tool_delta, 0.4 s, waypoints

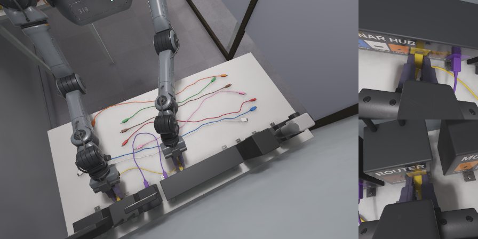R -242 737 -65, 29 71 -65, -91 0 -41, 15. L 13 736 60, 27 72 -64, -92 -1 -39, 15. Base. Camera 794, 1 94 34, 100 -2 0

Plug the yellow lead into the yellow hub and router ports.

R509500500500501500485 L509498502500502499485 B500500500
